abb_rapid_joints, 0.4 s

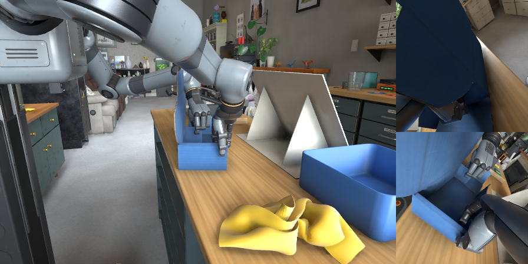R joints 49 69 -68 117 86 -47 -23, 480 -135 859, -6 -8 -99, 24 97 -10, 2, tips 11 26 122, 24 48 117, 6 41 65, -18 108 120. L joints 16 37 -30 112 69 -72 -42, 476 82 842, 1 -8 -100, -11 99 -8, 0, tips 17 -37 108, 24 -50 109, 6 -45 63, -14 -43 56. Torso joints 676. Base. Camera 250 -754 1096, 25 93 -27, 96 -27 -1
T_ROB_R: MoveAbsJ [48.7,69.0,-68.0,117.3,86.1,-46.7,-23.3], vmax, fine, tool0;
T_ROB_R: g_MoveTo 1.7;
T_ROB_R: Set_thumb [11.0,26.0,122.3];
T_ROB_R: Set_index [23.8,47.9,116.8];
T_ROB_R: Set_middle [5.6,40.6,64.9];
T_ROB_R: Set_ring [-18.1,107.6,120.3];
T_ROB_L: MoveAbsJ [16.4,37.0,-29.9,112.2,68.7,-72.0,-42.2], vmax, fine, tool0;
T_ROB_L: g_MoveTo 0.0;
T_ROB_L: Set_thumb [16.9,-36.9,107.6];
T_ROB_L: Set_index [24.2,-49.9,109.2];
T_ROB_L: Set_middle [5.6,-44.8,63.5];
T_ROB_L: Set_ring [-13.6,-42.7,55.9];
Set_torso [675.9];
Set_base [0.0,0.0,0.0];

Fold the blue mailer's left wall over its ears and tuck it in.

T_ROB_R: MoveAbsJ [47.8,68.0,-68.7,115.9,85.7,-45.9,-24.6], vmax, fine, tool0;
T_ROB_R: g_MoveTo 0.0;
T_ROB_R: Set_thumb [12.1,35.4,120.3];
T_ROB_R: Set_index [23.7,42.8,114.8];
T_ROB_R: Set_middle [5.6,40.2,65.0];
T_ROB_R: Set_ring [-18.0,107.6,120.4];
T_ROB_L: MoveAbsJ [16.5,36.9,-30.1,112.0,68.6,-72.0,-42.2], vmax, fine, tool0;
T_ROB_L: g_MoveTo 0.2;
T_ROB_L: Set_thumb [25.2,-60.0,91.4];
T_ROB_L: Set_index [23.2,-28.9,90.5];
T_ROB_L: Set_middle [5.6,-44.8,63.4];
T_ROB_L: Set_ring [-13.4,-42.3,56.3];
